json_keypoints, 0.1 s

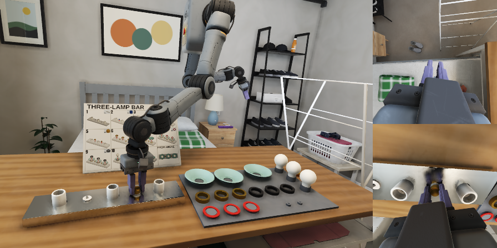R -262 -601 49, 0 0 -100, 88 48 0, 24. L 437 301 271, 48 13 -87, -4 -98 -17, 14. Base. Camera -188 -1232 446, 11 96 -26, 99 -10 8
{"right": {"points": [-261.8, -601.7, 168.7, -281.1, -611.7, 48.6, -242.5, -590.7, 48.7]}, "left": {"points": [380.4, 285.8, 375.2, 436.7, 284.3, 267.9, 438.2, 317.8, 273.6]}, "base": [0.0, 0.0, 0.000]}

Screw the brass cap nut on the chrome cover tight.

{"right": {"points": [-261.3, -602.3, 168.9, -285.2, -614.4, 48.8, -237.6, -589.2, 48.9]}, "left": {"points": [380.6, 285.9, 375.4, 436.9, 284.4, 268.1, 438.4, 317.9, 273.8]}, "base": [-0.2, 0.0, 0.000]}
